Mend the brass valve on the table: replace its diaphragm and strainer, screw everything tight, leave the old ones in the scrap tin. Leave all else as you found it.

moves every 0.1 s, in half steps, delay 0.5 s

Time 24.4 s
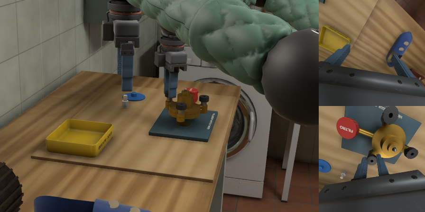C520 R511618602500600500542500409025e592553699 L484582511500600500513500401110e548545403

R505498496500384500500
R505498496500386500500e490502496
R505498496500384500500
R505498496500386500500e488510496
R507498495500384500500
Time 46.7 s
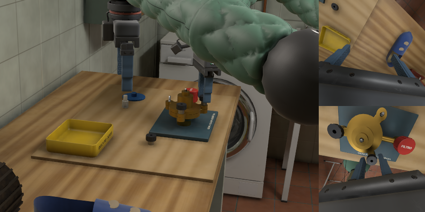C520 R534619597500600500488500599035e602544701 L484582511500600500513500401110e548545404

R504498498500612500500e494478490
R502496499500614500500
R502496499500614500500e493480488
R501496497502614499500
R504498498502614499500e490476487
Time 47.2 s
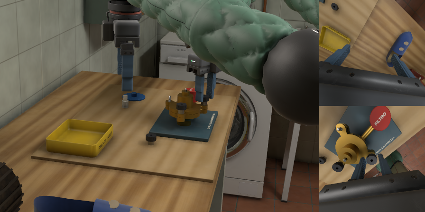C520 R535618597500600500578500563035e603541701 L484582511500600500513500401110e548545404

R504496498500616500500
R504496498500616500500
R502496499500614500500
R502496499501616502500e493468483
R503496497500614500500
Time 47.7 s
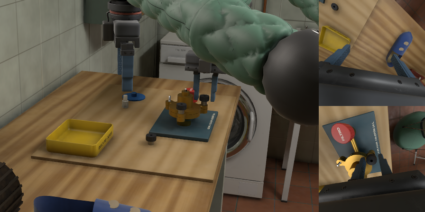C520 R535619596500600500595500468035e603536699 L484582511500600500513500401110e548545404

R504496498500616500500
R502496499500620500500e491464478
R502496499500620500500
R502496499500622500500
R504496498500620500500
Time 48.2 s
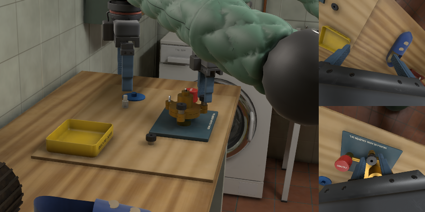C520 R535619597500600500522500402035e604529697 L484582511500600500513500401110e548545404

R504498498500620500500e492452466
R502496499500620500500
R502496499502618499483
R503496497500554500500
R503496497500462500500
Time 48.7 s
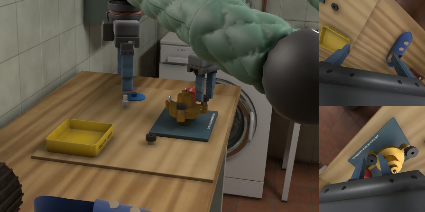C520 R535618597500600500426500433035e605519692 L484582511500600500513500401110e548545404

R504498498500398500500
R504498498500378500500e480564534
R504498498500376500500
R504498498498378501490
R504498498500378500500
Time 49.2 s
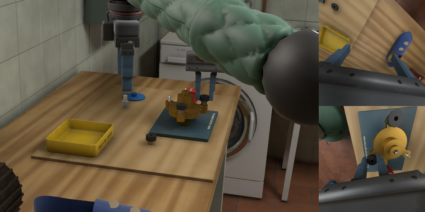C520 R534618596500600500400500503025e606507685 L484582511500600500513500401110e548545404

R504498498500378500500
R503498497500378500500
R503498497499382498500e484536513
R503498497499382498500
R503498497500382500500
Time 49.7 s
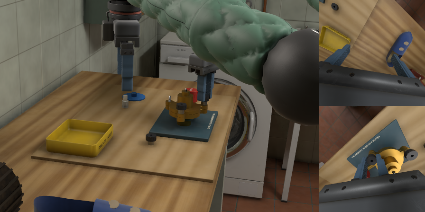C520 R535618597500600500447500415025e605520692 L484582511500600500513500401110e548545404

R503498497498386501500
R503498497500386500500e486530508
R503498497500384500500
R503498497497382499500
R503498497497382499500
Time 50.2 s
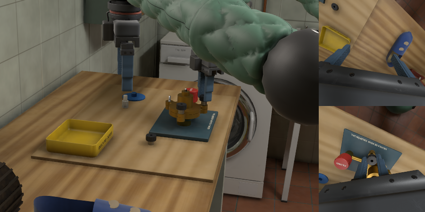C520 R535618597500600500547500412025e604530697 L484582511500600500513500401110e548545404

R505498496499384498500e489518505
R505498496500384500500
R505498496500384500500
R505498496499386498500e488518503
R505498496499386498500
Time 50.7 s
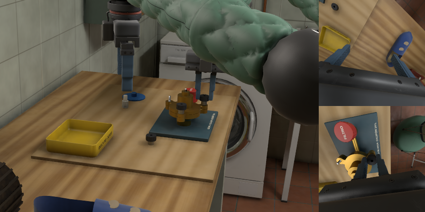C520 R534618597500600500600500494025e603536699 L484582511500600500513500401110e548545403

R505498496499382498500
R505498496499382498500
R506498498499384498500e489514500
R506498498500384500510
R506498498500448500500
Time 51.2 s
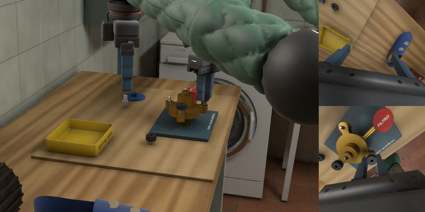C520 R534618597500600500558500581025e603541701 L484582511500600500513500401110e548545403

R506498498500536500500
R504498498499596498500e491488493
R502496499500612500500
R500496500500614500500
R502496499500614500500e492484490
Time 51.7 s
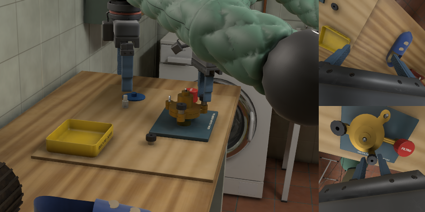C520 R534618596499600500464500593035e602545702 L484582511500600500513500401110e548545403

R503496497500614500500
R504496498500616500500
R502496499500616500500e494480490
R502498499500614500500
R504498498502614499500e492478490
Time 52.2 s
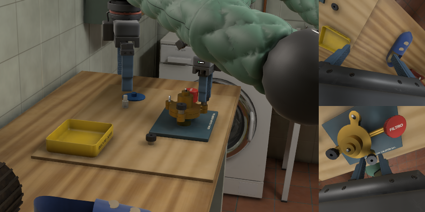C520 R535618597500600500546500589035e603542701 L484582511500600500513500401110e548545404

R503496497502614499500
R503496497500614500500
R502496499500616500500e495474487
R502496499500612500500
R502496499500614500500e492476486
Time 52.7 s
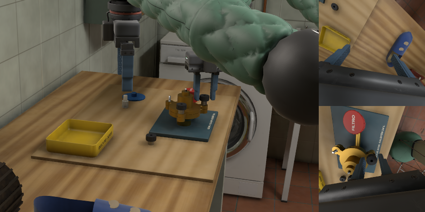C520 R535618597500600500600500507035e603539700 L484582511500600500513500401110e548545404

R504496498500616500500
R504496498500616500500
R504496498500616500500e494464481
R502496499502618499500
R502498499502620499500e490462476
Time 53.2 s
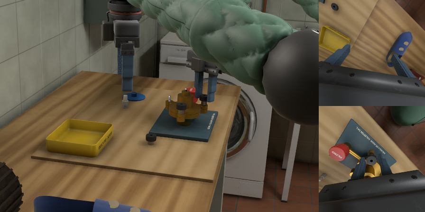C520 R534618596500600500559500419035e604533698 L484582511500600500513500401110e548545404

R502496499501622502500
R504496498501620502500
R504496498500618500500
R501496497500618500500
R501498497500618500500e489450463
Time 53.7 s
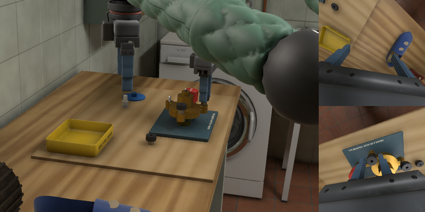C520 R535618597501600500460500408035e605524694 L484582511500600500513500401110e548545404

R504496498500586500500
R504496498500542500500
hold
hold
R502496499501452502483
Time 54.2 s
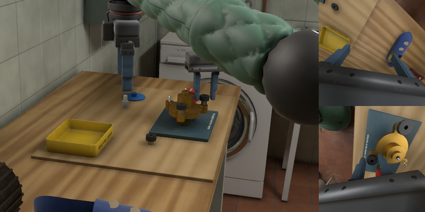C520 R535618596500600500400500491035e606512688 L484582511500600500513500401110e548545404

R502496499501404502500
R502498499500380500500
R504498498500378500500
R504498498500380500500
R502498499500378500500
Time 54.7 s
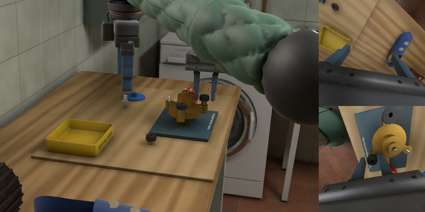C520 R535618597500600500402500517035e607507685 L484582511500600500513500401110e548545404

R502498499500380500490e482548518
R502498499500378500500
R502498499500380500500
R501498497500382500500
R501498497500386500500e483530507
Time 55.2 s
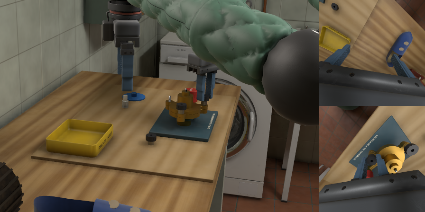C520 R535618597500600500435500424025e606519692 L484582511500600500513500401110e548545404

R503498497500386500500
R503498497500386500500
R503498497500386500500
R503498497500384500500e483524501
R503498497500384500500
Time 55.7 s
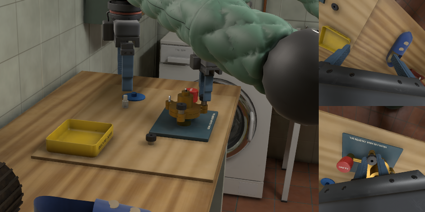C520 R535618597500600500535500406025e605529697 L484582511500600500513500401110e548545404

R503498497500384500500
R505498496500386500500
R505498496500386500500e487516501
R505498496500386500500
R505498496500384500500
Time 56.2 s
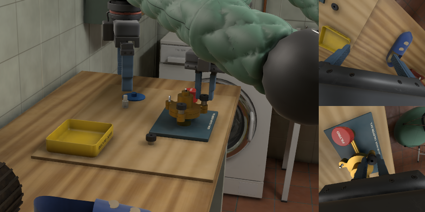C520 R534618597500600500598500480025e604536699 L484582511500600500513500401110e548545403

R505498496500388500500e486512497
R505498496500386500500
R505498496499384498500
R506498498499386498500e488510498
R506498498500400500510
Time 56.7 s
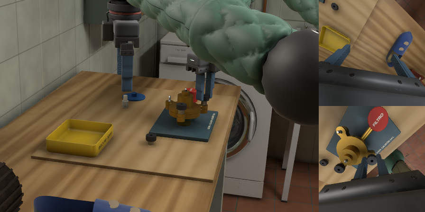C520 R534618597500600500568500574025e603541701 L484582511500600500513500401110e548545403

R506498498500476500509
R506498498500558500500e491492493
R504496498500604500500
R502498499500614500500
R501496497500616500500e492480490
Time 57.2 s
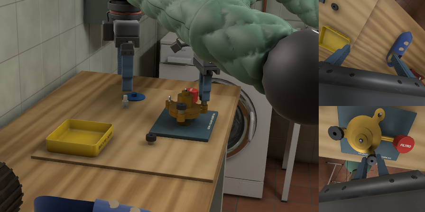C520 R534618597500600500474500597025e602544702 L484582511500600500513500401110e548545403

R501496497500616500500
R504496498500614500500
R504496498500616500500e492480490
R504496498500616500500
R502498499500616500500
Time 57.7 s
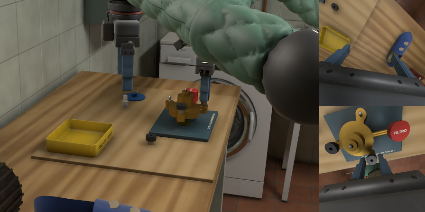C520 R535618597500600500533500594034e603543701 L484582511500600500513500401110e548545404

R502498499500614500500e493480488
R502496499500616500500
R504496498500616500500
R504496498500614500500e493474488
R504496498500614500500
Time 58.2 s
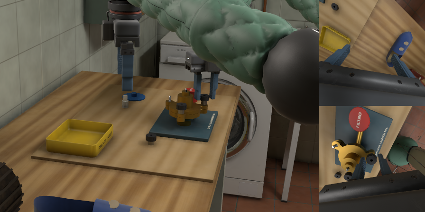C520 R535618596500600500598500522034e603539700 L484582511500600500513500401110e548545404

R502496499500616500500
R501496497500612500500e490470482
R501496497500614500500
R504498498500618500500
R504496498500620500500e493462479
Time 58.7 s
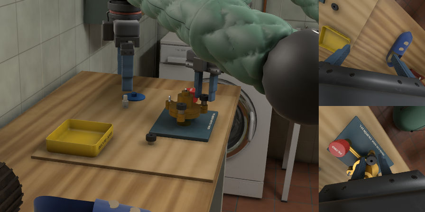C520 R535618597500600500569500428034e604534698 L484582511500600500513500401110e548545404

R504496498500622500500
R502496499500620500500
R502496499500620500500e493456473
R504498498500618500500
R502496499500620500500
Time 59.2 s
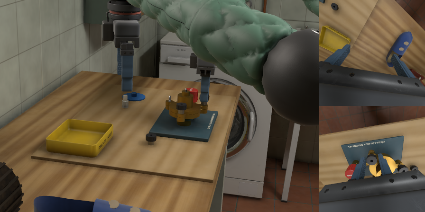C520 R535618597500600500474500403034e605526695 L484582511500600500513500401110e548545404

R502496499500606500484
R504496498500526500500
R504496498501438502500
R504498498500390500500e479558528
R504498498500378500500
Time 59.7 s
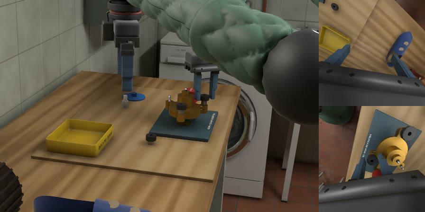C520 R535618597500600500403500476034e606515690 L484582511500600500513500401110e548545404

R504498498500378500500
R503498497500378500490
R503498497500378500500
R503498497500380500500e483542516
R504498498500382500500
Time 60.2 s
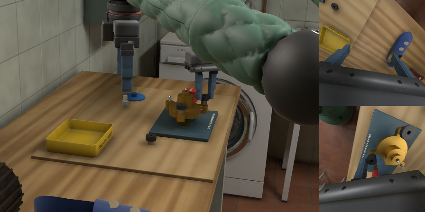C520 R534618597500600500409500458025e606515690 L484582511500600500513500401110e548545404

R504498498499382498500
R504498498500386500500
R503498497500384500500e485528506
R503498497500384500500
R503498497500384500500
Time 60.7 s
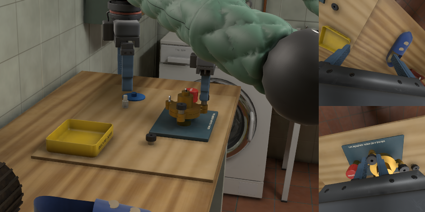C520 R534618597500600500494500400025e605526695 L484582511500600500513500401110e548545404

R503498497500386500500
R503498497499384498500e486522504
R503498497499386498500
R503498497500386500500
R503498497500384500500
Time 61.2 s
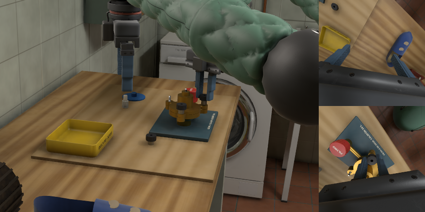C520 R534618597500600500582500442025e604535699 L484582511500600500513500401110e548545404

R504496498499386498500e488516503
R504496498500386500500
R504494498500386500500
R503494497500388500500e488510498
R503492497500384500500
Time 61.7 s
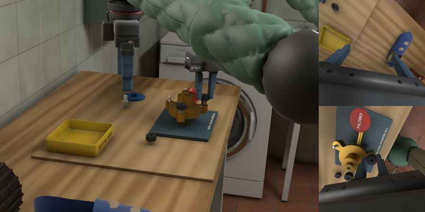C520 R534618597500600500595500531025e603539700 L484582511500600500513500401110e548545404

R504492498500386500500
R504492498500392500500e490508498
R504496498500432500500e490508498
hold
hold
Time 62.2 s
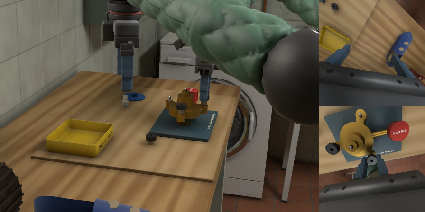C520 R534618597500600500514500599025e602544701 L484582511500600500513500401110e548545403

hold
R503480497500522500500
R503466497500550500500
R502462490500580500500
R499470483500600500500e483460479
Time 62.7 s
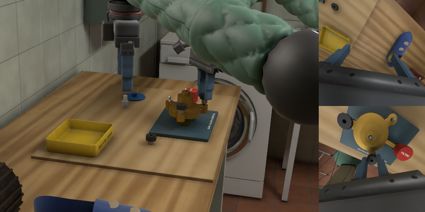C520 R535617597500600500454500589025e602546702 L484582511500600500513500401110e548545404

R498480468502610499500e470444469
R495490457502610499500e459436459
R493496442500608500500
R491496432500608500500
R491498426500608500500
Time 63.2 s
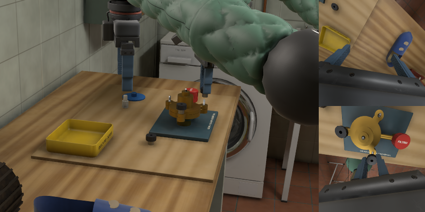C520 R535612596500600500494500600025e603543701 L484582511500600500513500401110e548545404

R491502421500608500500e435418417
R489512422499606503500
R491530426499606503500
R491550428500606500500
R493562438500606500500
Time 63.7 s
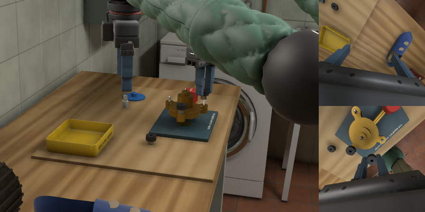C520 R532610583500600500578499562025e594525690 L484582511500600500513500401110e548545404

R493568447500608500500
R496564460498596501500e434492426
R499556472498578501500e437534468
R500542485499552503500e446556501
R502530495501526502500e460554513
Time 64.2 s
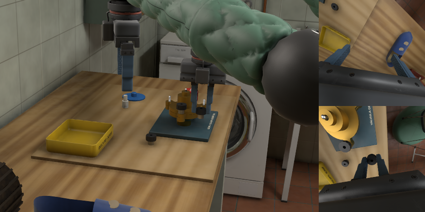C520 R529618564500600501597500474025e579505667 L484582511500600500513500401110e548545404

R501514497500508500515e472542512
Re481536512
R503498497
hold
hold
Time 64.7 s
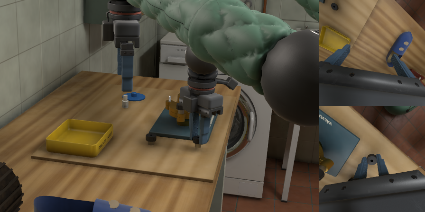C520 R528633556500600500559500419025e565504653 L484582511500600500513500401110e548545404

hold
hold
hold
hold
R501482497500502500500e492526516
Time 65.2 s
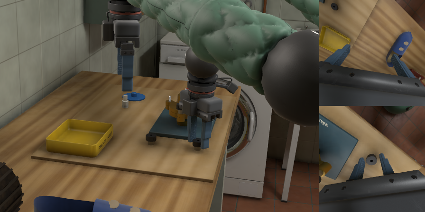C520 R528635556500600500558500418040e563510656 L484582511500600500513500401110e548545404

R502464499500510500500e499536533
R499442507500538500500e517512530
R496424517501570502500e535478516
R489410526501598502500e552460515
R486410538500614500500e559456517
R479424552500618500500e559462517
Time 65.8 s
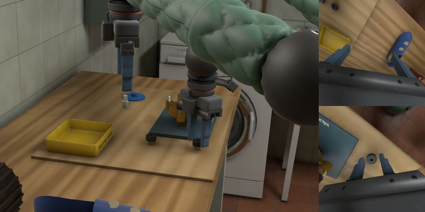C520 R528633556500600500557500418040e563511657 L484582511500600500513500401110e548545404

R474440563500620500500e554466514
R474464563500620500500e543470504
R476484558502622499500e528468490
R483500542502620499500
R488506529502618499500
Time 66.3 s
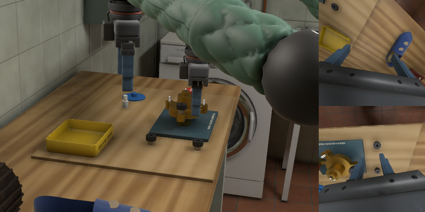C520 R525613563500600500484500401040e576506665 L484582511500600500513500401110e548545404

R495508515503594501500e490488482
R499510507501570502500e481510497
R501510502500538500500e478514500
hold
hold
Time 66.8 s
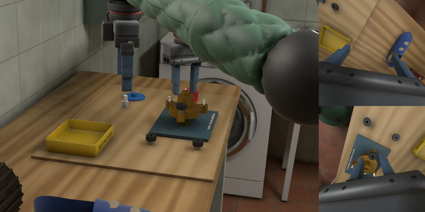C520 R519608576500600500410500457040e589497666 L484582511500600500513500401110e548545404

hold
hold
R504496498
hold
hold
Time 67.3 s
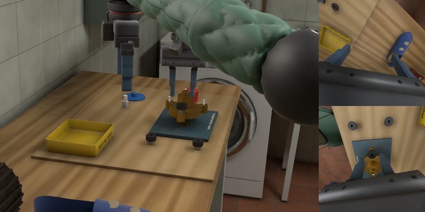C520 R518611579501600500400501508040e590495665 L484582511500600500513500401110e548545404

hold
R504496498
hold
hold
R502522499501512502500
R502546499501524502500
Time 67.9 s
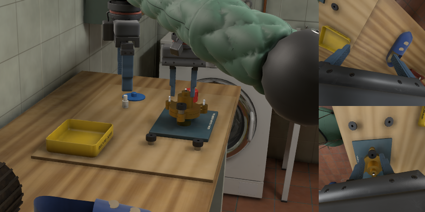C520 R518610579500600500400500508040e590495665 L484582511500600500513500401110e548545404

R502548499500520500500
R504528498
R504512498
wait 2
R502496499500500500460
R502496499
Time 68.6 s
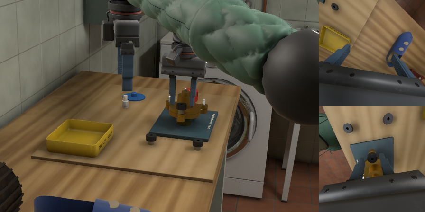C520 R518617579500600500402500519040e586494662 L484582511500600500513500401110e548545404

hold
hold
hold
hold
hold
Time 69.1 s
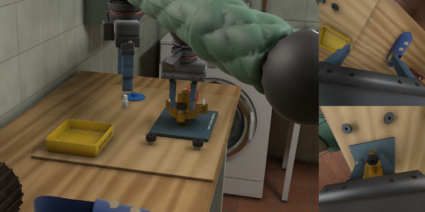C520 R518619579500600500402500519040e585495661 L484582511500600500513500401110e548545404

hold
R504496498
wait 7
R504496498500450500500
R506496498500400500500
R506496498500378500500
R506496498500378500500
R506496498500380500500
